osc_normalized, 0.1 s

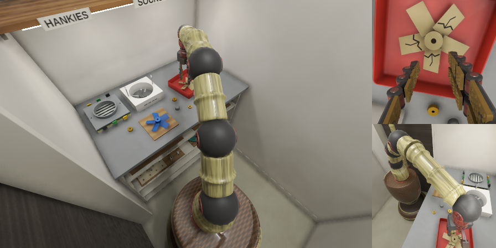R 675 -407 883, 1 -1 -100, -92 -38 -1, 46. Base. Camera 35 138 1513, 45 -39 -80, -65 -76 0

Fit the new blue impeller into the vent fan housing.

[-0.053, 0.130, 0.005, 0.003, 0.004, 0.042, 0.30, 0.000, 0.000, 0.000]
